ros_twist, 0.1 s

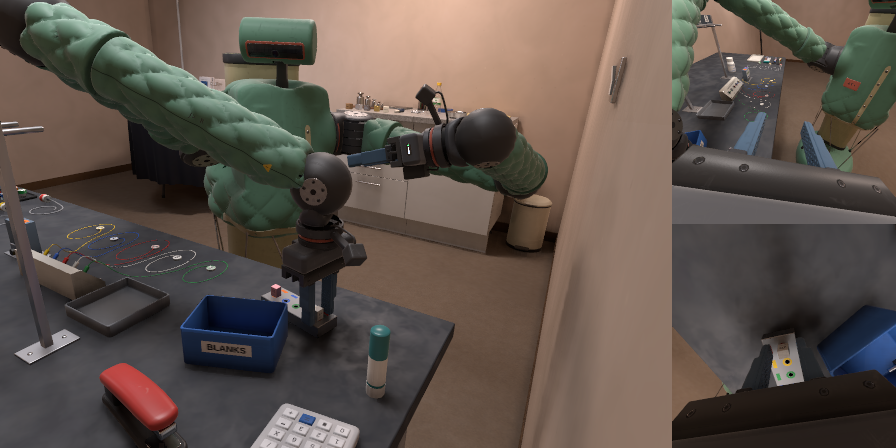R 776 -210 34, -1 1 -100, 37 -93 -1, 34. L 665 -77 244, -78 -55 -29, -53 84 -15, 50. Camera 1289 -460 398, -82 44 -35, 46 89 4

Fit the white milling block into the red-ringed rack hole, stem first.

right_twist: {linear: {x: -0.003, y: 0.001, z: 0.033}, angular: {x: 0.00, y: 0.00, z: 0.00}}
right_gripper: {position: 0.034}
left_twist: {linear: {x: 0.000, y: 0.000, z: 0.000}, angular: {x: 0.00, y: 0.00, z: 0.00}}
left_gripper: {position: 0.050}
